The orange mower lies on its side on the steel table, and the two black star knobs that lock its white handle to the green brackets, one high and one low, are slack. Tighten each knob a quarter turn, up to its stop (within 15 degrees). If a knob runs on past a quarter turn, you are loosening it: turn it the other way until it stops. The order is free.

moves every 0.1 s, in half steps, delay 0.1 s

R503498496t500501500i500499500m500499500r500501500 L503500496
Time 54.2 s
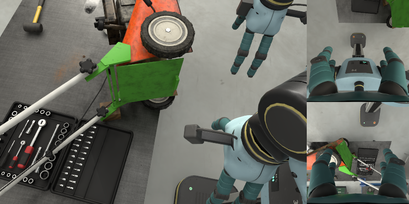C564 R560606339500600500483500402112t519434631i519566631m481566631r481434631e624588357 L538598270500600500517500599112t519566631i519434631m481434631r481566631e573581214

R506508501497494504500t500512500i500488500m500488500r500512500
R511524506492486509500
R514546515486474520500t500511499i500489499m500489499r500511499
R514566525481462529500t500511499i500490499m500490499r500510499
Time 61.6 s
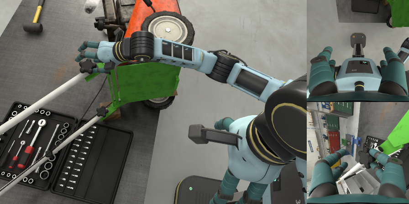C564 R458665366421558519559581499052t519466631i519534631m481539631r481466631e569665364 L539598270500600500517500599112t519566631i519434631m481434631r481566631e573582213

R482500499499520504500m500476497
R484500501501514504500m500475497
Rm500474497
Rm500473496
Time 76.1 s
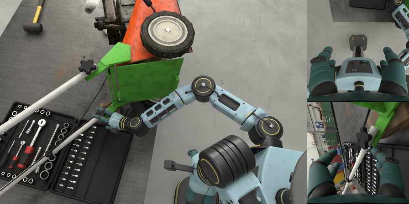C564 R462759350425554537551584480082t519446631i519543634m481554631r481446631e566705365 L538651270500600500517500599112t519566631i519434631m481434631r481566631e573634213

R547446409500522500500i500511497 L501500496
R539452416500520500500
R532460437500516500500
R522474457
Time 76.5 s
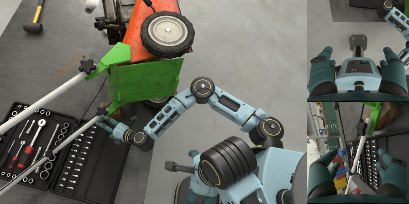C564 R468752337429554545548584475092t519446631i519554631m481554631r481445631e563703361 L537651270500600500517500599112t519566631i519434631m481434631r481566631e573634214

hold
hold
hold
hold
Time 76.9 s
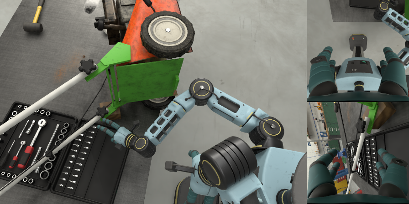C564 R469751335430554547548584474092t519446631i519554631m481554631r481445631e562702360 L538651270500600500517500599112t519566631i519434631m481434631r481566631e573634214

hold
hold
hold
hold
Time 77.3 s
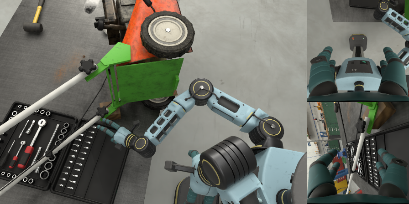C564 R469751335430554547548584474092t519446631i519554631m481554631r481445631e562702360 L538651270500600500517500599112t519566631i519434631m481434631r481566631e573634214

hold
hold
hold
hold
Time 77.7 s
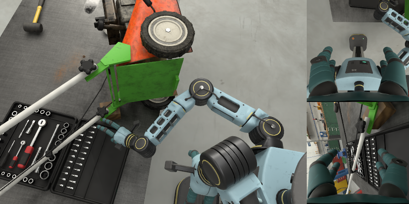C564 R469751335430554547548584474092t519446631i519554631m481554631r481445631e562702360 L537651270500600500517500599112t519566631i519434631m481434631r481566631e573634214

hold
hold
hold
hold
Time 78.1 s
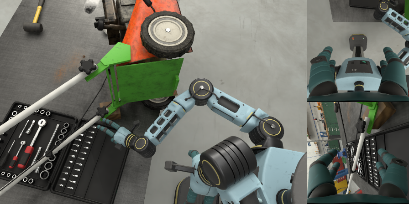C564 R469751335430554547548584474092t519446631i519554631m481554631r481445631e562702360 L538651270500600500517500599112t519566631i519434631m481434631r481566631e573634214

hold
hold
hold
hold
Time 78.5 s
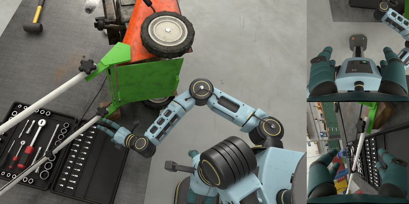C564 R469751335430554547548584474092t519446631i519554631m481554631r481445631e562702360 L537651270500600500517500599112t519566631i519434631m481434631r481566631e573634214

done
